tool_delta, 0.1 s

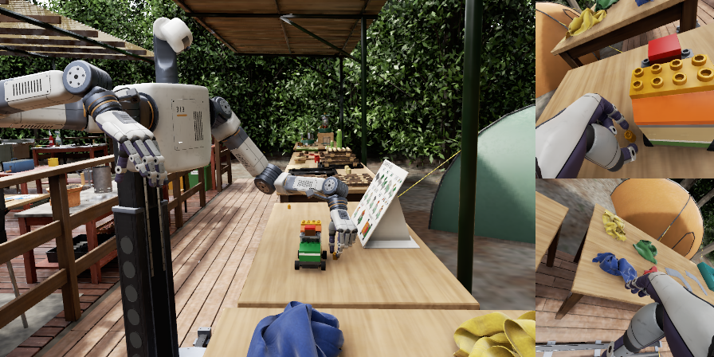R -259 112 803, 0 100 0, 88 0 -47, 96, tips 15 -12 123, 21 106 124, 4 106 125, -13 107 122, -28 104 102. L 203 443 1276, -20 98 -7, -30 0 95, 14, tips 15 -26 123, 16 -67 125, 6 -44 74, -10 -40 66, -22 -39 59. Base. Camera 468, -1 15 99, 100 4 0

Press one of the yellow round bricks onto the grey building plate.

R500500500 L500500502500500500506t499504501i499496501m500500501r500500501l500500500 B500500500
